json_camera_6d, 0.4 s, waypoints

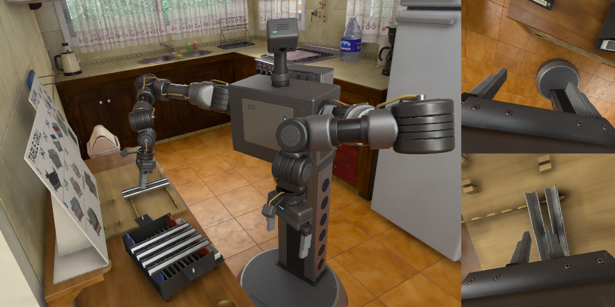R -375 130 1376, -18 93 33, -44 -37 81, 28. L 143 218 829, 1 89 45, -56 -36 75, 110. Base. Camera 785, -8 -89 -45
{"right": {"position": [-0.375, 0.130, 1.376], "rotation": [-0.877, -0.005, -0.481, -0.444, -0.373, 0.814], "gripper": 0.028}, "left": {"position": [0.143, 0.218, 0.829], "rotation": [-0.831, 0.257, -0.493, -0.556, -0.365, 0.747], "gripper": 0.110}, "base": [0.000, 0.000, 0.000]}

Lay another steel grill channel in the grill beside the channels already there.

{"right": {"position": [-0.378, 0.156, 1.389], "rotation": [-0.877, -0.005, -0.480, -0.444, -0.373, 0.814], "gripper": 0.028}, "left": {"position": [0.143, 0.218, 0.829], "rotation": [-0.831, 0.257, -0.493, -0.556, -0.364, 0.747], "gripper": 0.110}, "base": [0.000, 0.000, 0.000]}
